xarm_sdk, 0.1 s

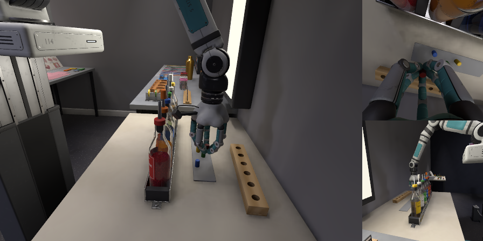R 614 -12 99, 1 0 -100, 46 89 0, 10, tips 0 -13 145, 13 -4 145, 8 10 145, -8 10 145, -12 -4 145. Base. Camera 625 -525 401, -17 91 -39, 98 20 4
arm.set_servo_cartesian([614.1, -12.2, 99.0, 179.7, 0.2, 152.3])
arm.set_gripper_position(52)
arm.move_thumb(0.0, -13.1, 144.8)
arm.move_index(13.0, -4.3, 145.1)
arm.move_middle(7.6, 10.2, 145.4)
arm.move_ring(-7.9, 9.8, 145.1)
arm.move_little(-12.2, -3.6, 144.7)
base.move(0.0, 0.0, 0.0)

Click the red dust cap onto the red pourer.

arm.set_servo_cartesian([607.8, -18.0, 149.6, 179.9, -0.1, 152.4])
arm.set_gripper_position(0)
arm.move_thumb(0.0, -5.6, 140.5)
arm.move_index(0.9, -0.4, 138.0)
arm.move_middle(-0.4, -0.2, 137.8)
arm.move_ring(0.0, 0.7, 138.1)
arm.move_little(-0.5, -0.2, 137.6)
